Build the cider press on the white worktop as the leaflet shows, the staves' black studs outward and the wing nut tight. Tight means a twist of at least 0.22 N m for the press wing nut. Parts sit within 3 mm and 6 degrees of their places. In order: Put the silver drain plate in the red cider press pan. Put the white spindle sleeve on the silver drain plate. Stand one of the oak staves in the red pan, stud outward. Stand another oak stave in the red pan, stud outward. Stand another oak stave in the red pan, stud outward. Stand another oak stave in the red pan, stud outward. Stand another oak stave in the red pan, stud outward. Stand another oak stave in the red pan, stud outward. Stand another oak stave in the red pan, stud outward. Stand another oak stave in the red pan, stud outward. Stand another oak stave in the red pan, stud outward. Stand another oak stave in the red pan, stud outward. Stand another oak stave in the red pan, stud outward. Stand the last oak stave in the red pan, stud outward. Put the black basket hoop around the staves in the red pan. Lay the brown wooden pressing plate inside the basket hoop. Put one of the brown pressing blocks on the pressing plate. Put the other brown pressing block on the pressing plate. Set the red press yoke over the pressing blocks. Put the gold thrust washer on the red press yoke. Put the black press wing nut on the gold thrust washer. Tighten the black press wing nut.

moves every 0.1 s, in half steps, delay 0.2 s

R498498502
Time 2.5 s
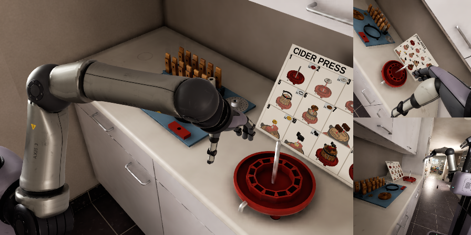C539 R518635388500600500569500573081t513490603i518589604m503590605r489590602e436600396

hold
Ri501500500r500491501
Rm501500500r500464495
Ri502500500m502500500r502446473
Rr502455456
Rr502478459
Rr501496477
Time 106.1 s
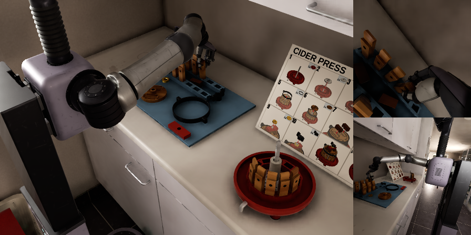C539 R514697570481597485576524561013t513525605i520550606m506550606r492534555e494634488

Rr500500498
Rt501511497m500495498r500500498
Rr500500498
Rr500500498
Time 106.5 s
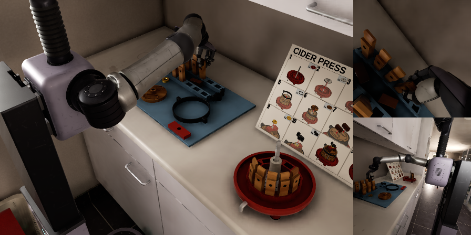C539 R514697570481597485576524561011t513527604i520550605m505550605r492534553e494634488

R498498498
Rr500500498
R498498496
hold
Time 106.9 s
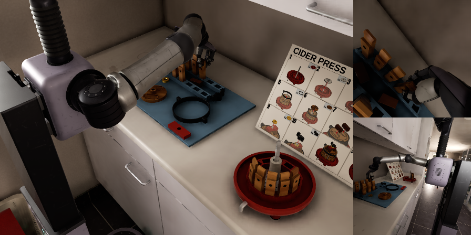C539 R514697570481597485576524561011t513527604i520550605m505550605r492534551e494634488

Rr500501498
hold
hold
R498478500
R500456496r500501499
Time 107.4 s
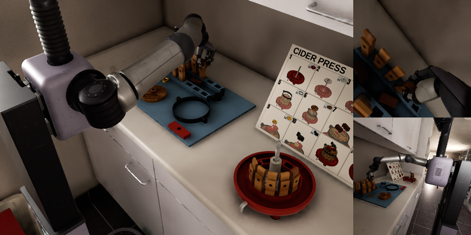C539 R514697570481597485576524561011t513527604i520550605m505550605r492535548e494633488

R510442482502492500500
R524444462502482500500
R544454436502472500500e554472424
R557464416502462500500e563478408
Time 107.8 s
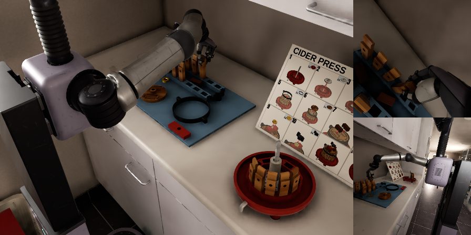C539 R515691568481597485574524563010t513528604i520550605m505550605r492536547e497628484

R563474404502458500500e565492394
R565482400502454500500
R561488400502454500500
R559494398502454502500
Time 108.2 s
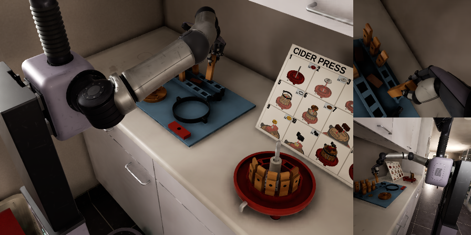C539 R526685554485597483558523578010t513528604i520550605m505550605r492536547e508626467

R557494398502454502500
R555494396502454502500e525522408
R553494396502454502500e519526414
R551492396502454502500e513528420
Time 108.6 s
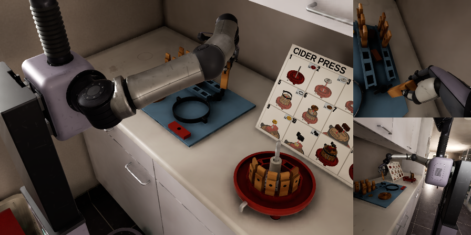C539 R537684535490598481534522592010t513528604i520550605m505550605r492536547e514628449

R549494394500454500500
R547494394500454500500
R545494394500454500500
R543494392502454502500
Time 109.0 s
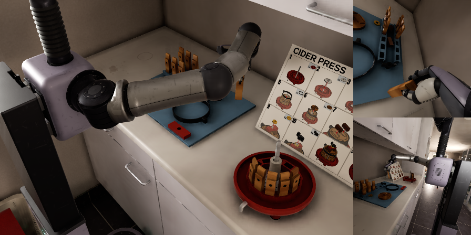C539 R546683517495598480507521598010t513528604i520550605m505550605r492536547e515632436

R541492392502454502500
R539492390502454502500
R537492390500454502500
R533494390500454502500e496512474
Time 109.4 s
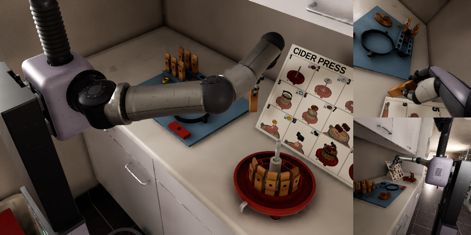C539 R555682497500598480479519596010t513528604i520550605m505550605r492536547e515634427

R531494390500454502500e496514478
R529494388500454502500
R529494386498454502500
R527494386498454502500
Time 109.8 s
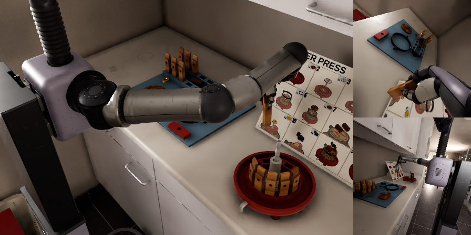C539 R561681478504598482453518587010t513528604i520550605m505550605r492536547e514636422

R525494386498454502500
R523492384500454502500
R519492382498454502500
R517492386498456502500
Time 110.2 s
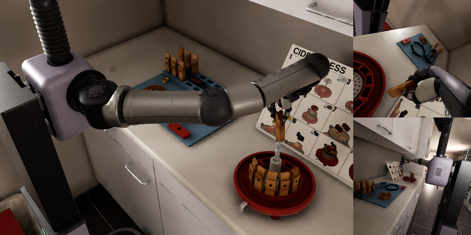C539 R566681457507598483431517570010t513528604i520550605m505550605r492536547e514636422

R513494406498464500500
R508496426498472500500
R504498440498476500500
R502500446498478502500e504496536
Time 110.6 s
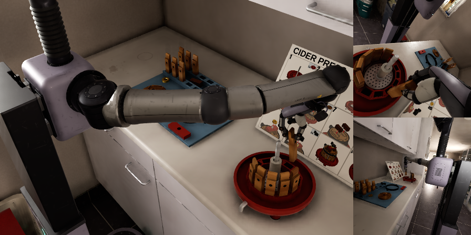C539 R570680438510599486415516551010t513528604i520550605m505550605r492536547e514636424

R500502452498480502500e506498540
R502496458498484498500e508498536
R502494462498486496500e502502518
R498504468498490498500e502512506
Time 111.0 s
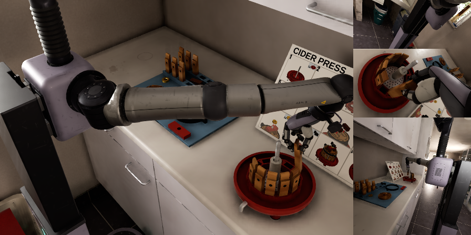C539 R570681429510599487409514540010t513528604i520550605m505550605r492536547e515635429

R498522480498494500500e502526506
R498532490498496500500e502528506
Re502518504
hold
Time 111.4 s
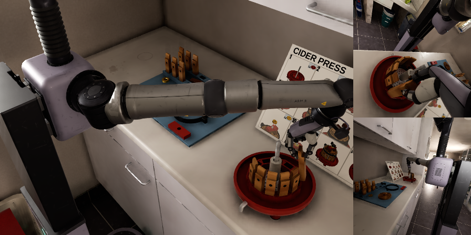C539 R571682424512598487407516534010t513528604i520550605m505550605r492536547e516638431

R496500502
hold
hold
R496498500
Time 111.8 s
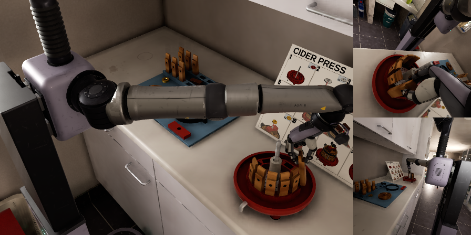C539 R571685424512598487407516533010t513528604i520550605m505550605r492536547e516639431

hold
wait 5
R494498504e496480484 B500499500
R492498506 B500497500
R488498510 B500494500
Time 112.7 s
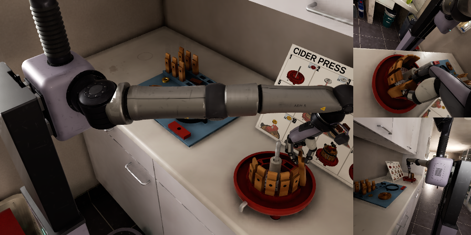C539 R571685424512598486407516533010t513528604i520550605m505550605r492536547e516639430

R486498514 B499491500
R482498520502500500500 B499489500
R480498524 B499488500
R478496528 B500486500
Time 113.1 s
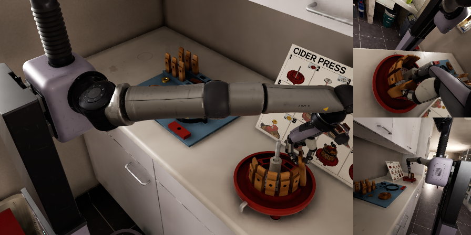C539 R571685423512598487407516533010t513528604i520550605m505550605r492536547e516631421

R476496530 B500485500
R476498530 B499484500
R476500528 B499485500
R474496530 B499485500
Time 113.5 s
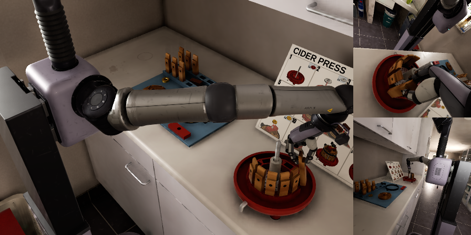C539 R572685423512598487407516533010t513528604i520550605m505550605r492536547e518627412

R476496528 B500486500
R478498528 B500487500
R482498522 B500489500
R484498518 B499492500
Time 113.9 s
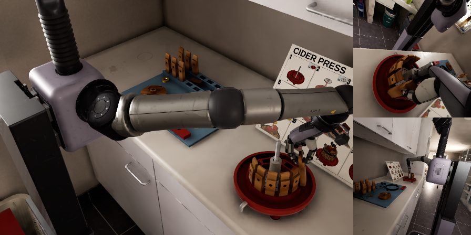C539 R571685423512598487407516533010t513528604i520550605m505550605r492536547e520624404

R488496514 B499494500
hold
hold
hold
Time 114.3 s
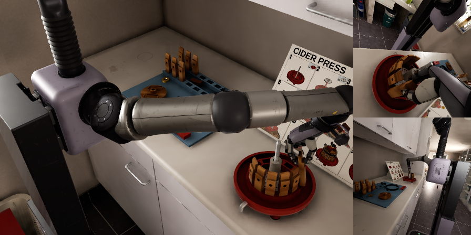C539 R571685424512598487407516533010t513528604i520550605m505550605r492536547e521623401

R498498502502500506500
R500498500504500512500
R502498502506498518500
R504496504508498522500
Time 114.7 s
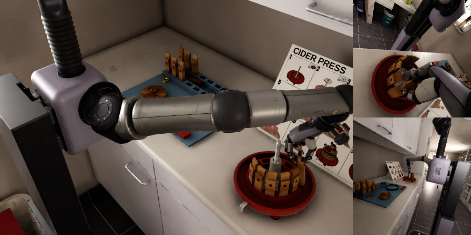C539 R571685424509599488407513534010t513528604i520550605m505550605r492536547e522624402

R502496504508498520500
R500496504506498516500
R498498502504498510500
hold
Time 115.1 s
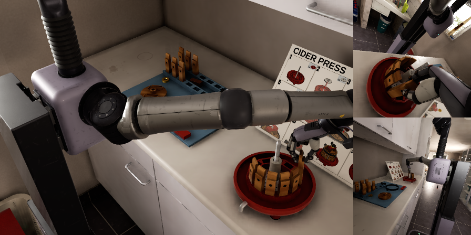C539 R571684425497600493406500533010t513528604i520550605m505550605r492536547e525629410

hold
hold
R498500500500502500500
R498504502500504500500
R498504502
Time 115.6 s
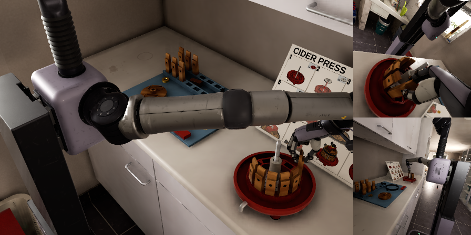C539 R571684425495600494405497532010t513528604i520550605m505550605r492536547e525631412

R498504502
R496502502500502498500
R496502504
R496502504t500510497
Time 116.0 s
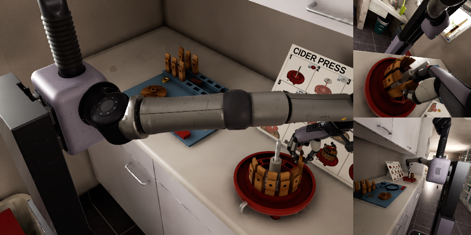C539 R572686425495600494406497534010t513528604i520550605m505550605r492536547e525632412

R498502502502500500500
R496504496506500498500
R494504490512500496500
hold
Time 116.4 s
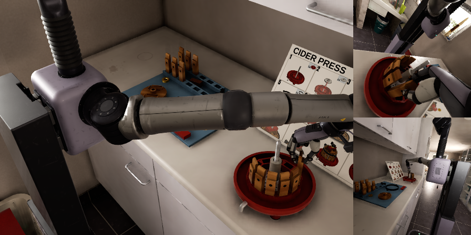C539 R572686425495600494406497534010t513528604i520550605m505550605r492536547e525632411

hold
R496498500502500498500
hold
hold
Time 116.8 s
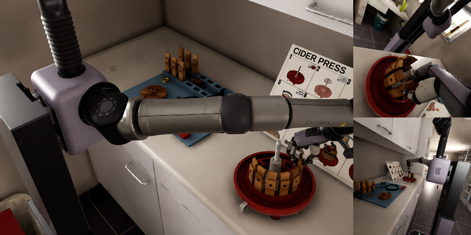C539 R571687424497600499406497534010t513528604i520550605m505550605r492536547e524631408

hold
R496508498502500500500
R496516498504500498500
R496524498504500498500
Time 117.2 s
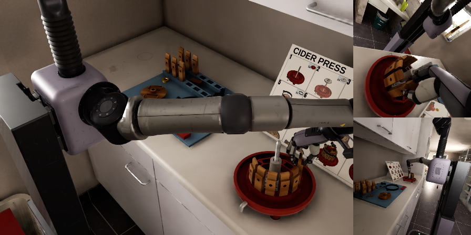C539 R571687424497600500406498534010t513528604i520550605m505550605r492536547e524631407

R496522498t500508498i500497499m500496499
R496516500t500503500i500499500m500499500
R496510502t500499500i500501500m500501500
Rt500498500i500502500m500502500
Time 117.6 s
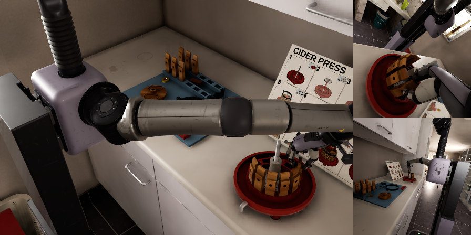C539 R571691423498600502406498534010t512528604i520550605m505550605r492536547e524632406

Rt500497500i500504500m500503500
R498498500t500496500i500505500m500504500
Rt500495500i500506500m500506500r500499504
Rm500505500r500498505
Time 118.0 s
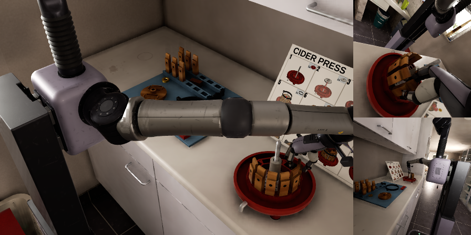C539 R571692424498600502406498534016t512525604i520553605m506553606r492536547e524632406

Rr500498506
Rr500499504
Rr500500503
Rr500500502e500512492
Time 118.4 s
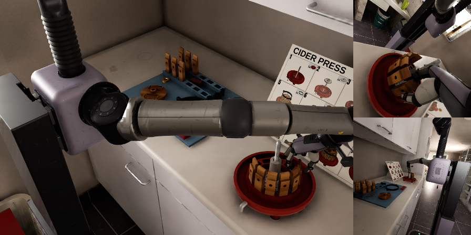C539 R571692423498600502406498534025t512521604i520558605m506558606r492534553e524632406

Re500518488
Re500522486
Re500522488
hold
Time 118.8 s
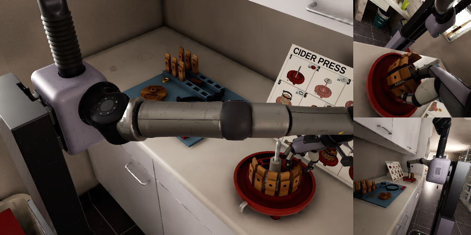C539 R571692424498600502406498534025t512521604i520558605m506558606r492534555e524635405

Re502516494
hold
hold
hold
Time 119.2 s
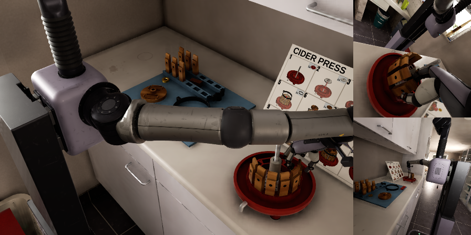C539 R571692424498600502406498534025t512521604i520558605m506558606r492534555e524637403

hold
R498476500
R496450502
R492418510500504500500
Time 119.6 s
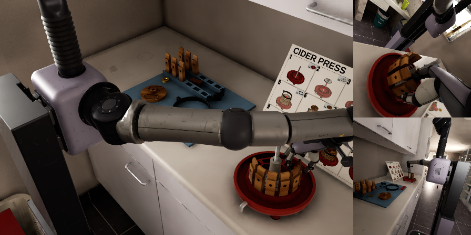C539 R571691423498600502406498534025t512521604i520558605m506558606r492534555e524637403

R486398520500508500500
R478398536500514498500
R470412550500520498500
R458444572500530498500
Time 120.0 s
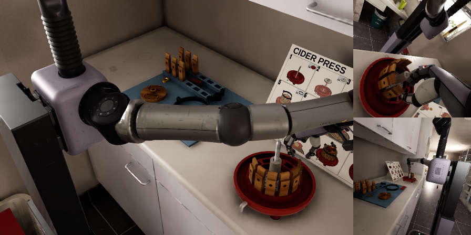C539 R569676426499600502408498538025t512521604i520558605m506558606r492534555e522631400

R449472590500538498500
R441492604498544498500
R437502610498546500500
R435508612500546500500e490508476
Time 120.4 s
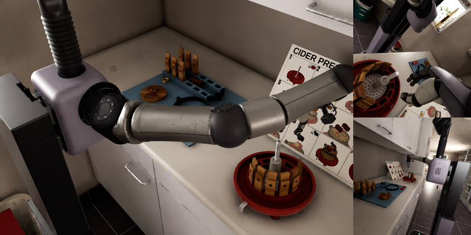C539 R562669441501600501418500557025t512520604i520558605m506558606r492534555e519628393

R437510612500546500500e494510484
R437510612500548498500
R439510612498548498500
R437510612498548498500
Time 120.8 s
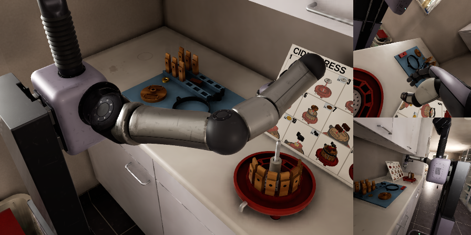C539 R551670460501600499437502577025t512520604i520558605m506558606r492534555e518628391

R437510612500546498500
R437510612500546498500
R439510614500546498500
R439510614498548500500
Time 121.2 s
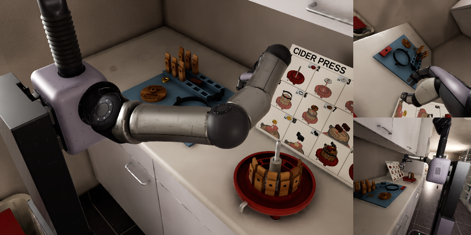C539 R541672479502600497461504592025t512520604i520558605m506558606r492534555e519625394

R439510614498548500500
R437510614498548500500e501442590
R437512612498546500500
R437512612498546500500
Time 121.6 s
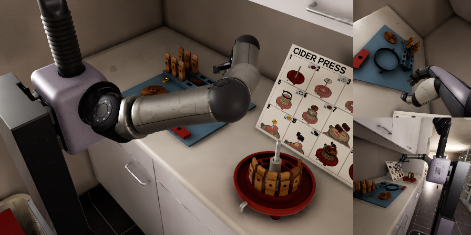C539 R529674501501600494493506600025t512520604i520558605m506558606r492534555e520615407

R439512612498546500500
R439510614498546498500e451432638
R439510614498546500500e441446640
R439510614498548500500e431460640
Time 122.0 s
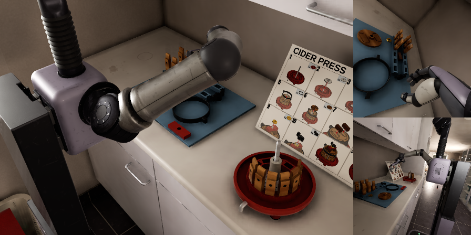C539 R520676518499600492517508598025t512520604i520558605m506558606r492534555e515603429

R439510612498548500500e423476636
R439510612498548500500e419494629
R439510610498546500500e421512622
R439512610500546502500e421528616
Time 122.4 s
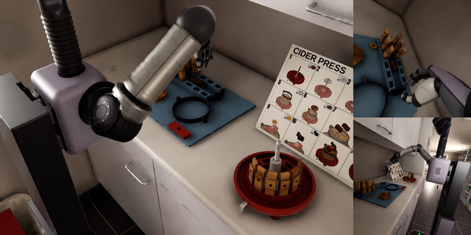C539 R509677538496600491545510589025t512520604i520558605m506558606r492534555e502598454

R439514610500546502500e421546612
R441522606500544502500e425564604
R443528596500540500500e441584592
R458536570500530500500e464582568
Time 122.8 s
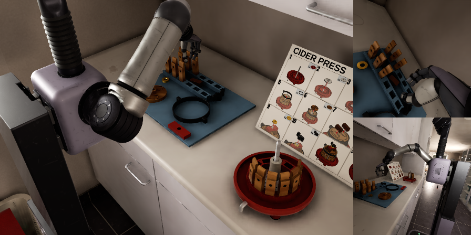C539 R499680558492599491568512573025t512520604i520558605m506558606r492534555e489606474

R474540542500518500500e484568542
R490528518502508500500e494538522
Re502518508
R498502500
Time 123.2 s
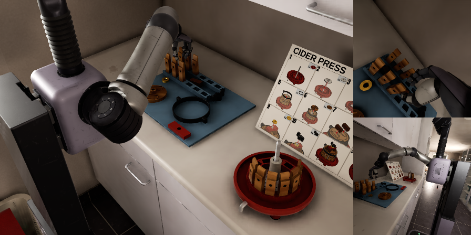C539 R493687568490599492577513562025t512520604i520558605m506558606r492534555e484618483

R498498498500500500500
hold
hold
R500512500
R500526498e510520504
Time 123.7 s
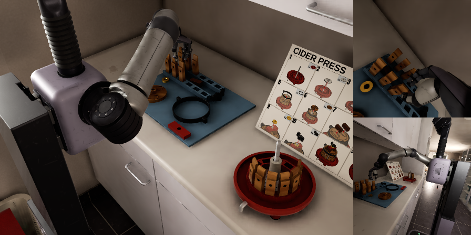C539 R493687568490599492577512562025t512520604i520558605m506558606r492534555e484619483

R500538498500502500500e512528504
R500540498t500504500i500497500m500495499e514532504
R500540498t500505500i500496500m500494499
R500536498i500496500m500494500
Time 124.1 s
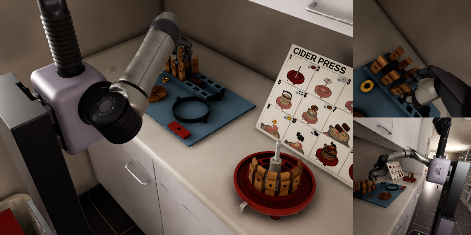C539 R493692567490599492578512562025t512521604i520558605m506558606r492534555e486623484

R500522498t500504500i500496500m500495500
R498510498t500504500i500496500m500496500
Ri500496500m500495500
Rt500499500i500495500m499500500
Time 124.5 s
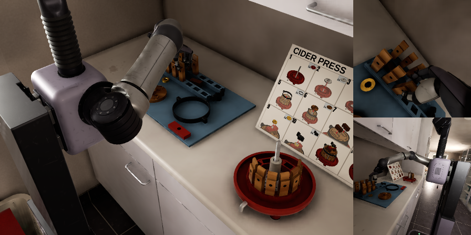C539 R493698567490599492578512561014t512526604i520553605m506551605r492534555e487626484

Ri500497500
R498500500t501506499i499499500m500498499
Rt501512497i499499499m500495498r500500498
Rt502514496i499497499m500494498
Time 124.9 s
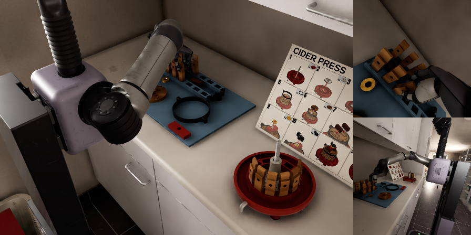C539 R493698567490599493578512562013t512524605i520550605m505551605r492534555e486625484

Ri499496498r500500497
Ri499494498m500493497
Rt501511497r500500498
Rr500500498
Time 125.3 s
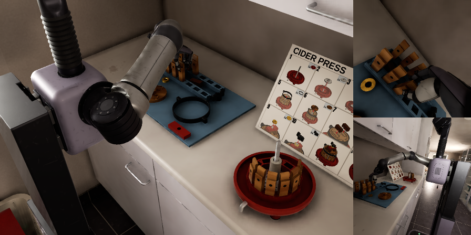C539 R493698567490599493578512562010t513528604i520551605m505550605r492534552e486626485

R500500498
Ri499495499r500500498
hold
Rr500500498
hold
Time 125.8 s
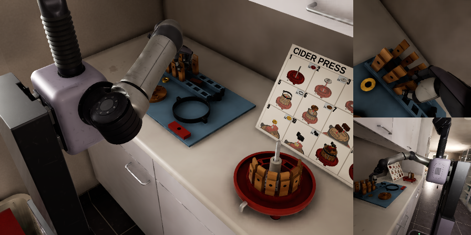C539 R493698567490599493578512562010t513528604i520550605m506550605r492534550e487626484

hold
R500478500r500501499
R500456496500498500500
R510444482500490500500
R518446460500480500500
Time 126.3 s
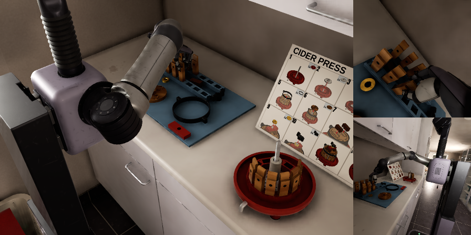C539 R494695567490599493578512562010t513528604i520550606m506550605r492535548e487624484

R534456440500468500500r500501499e564442434
R542464426502460500500e579448418
R547476418502454502500
R545484414502452502500
